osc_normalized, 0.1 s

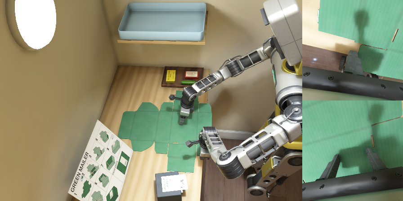R 516 -95 17, 23 0 -97, -2 -100 0, 66. L 392 146 13, 13 0 -99, 1 -100 0, 0. Base. Camera 374 1007 1421, 18 -65 -74, -98 -15 -11

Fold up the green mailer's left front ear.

[0.000, 0.000, 0.000, 0.000, 0.000, 0.000, -0.20, 0.005, -0.012, 0.010, 0.000, 0.000, 0.000, 1.00, 0.000, 0.000, 0.000]
